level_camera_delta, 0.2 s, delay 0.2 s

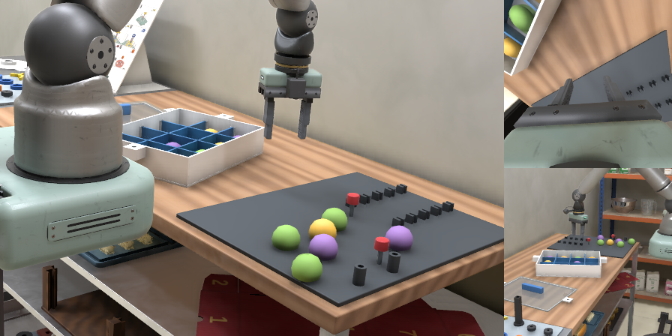R 97 383 1413, 0 100 1, 96 0 27, 58. Base. Camera 499, 3 31 95, 100 -8 0

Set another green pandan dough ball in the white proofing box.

R538500408499500500500 B500500500
